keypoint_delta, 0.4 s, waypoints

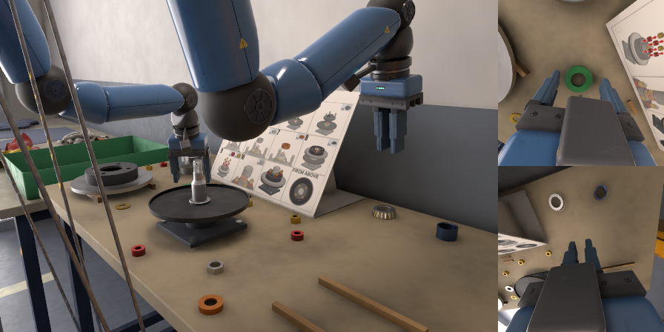R 254 154 693, 12 99 10, 58 1 -81, 18. L -162 307 1021, 2 98 21, 100 0 -8, 77. Base. Camera 341, -1 26 96, 100 2 0

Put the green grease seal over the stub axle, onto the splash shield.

R500500500 L496520501 B500500500
